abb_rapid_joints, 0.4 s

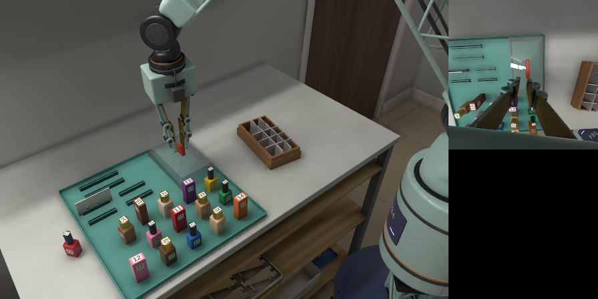R joints 1 33 102 -1 46 56, 782 -14 130, -1 -1 -100, -83 -56 2, 20. Torso joints 23. Base. Camera 528 831 827, 11 -76 -64, -99 -13 -2
MoveAbsJ [0.8,33.2,102.0,-1.0,45.6,55.5], vmax, fine, tool0;
g_MoveTo 20.0;
Set_torso [22.9];
Set_base [0.0,0.0,0.0];

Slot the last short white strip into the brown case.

MoveAbsJ [-3.2,38.6,90.7,-0.3,50.7,91.5], vmax, fine, tool0;
Set_base [0.0,0.1,0.0];
